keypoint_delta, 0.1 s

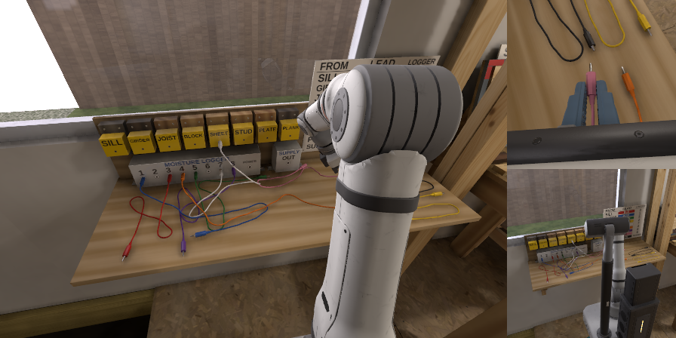R 299 437 531, 62 77 -10, -15 -1 -99, 11. Base. Head -9 38. Camera 514, 0 61 79, 100 0 0

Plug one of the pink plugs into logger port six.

R481480474481507543499507565 B500500500
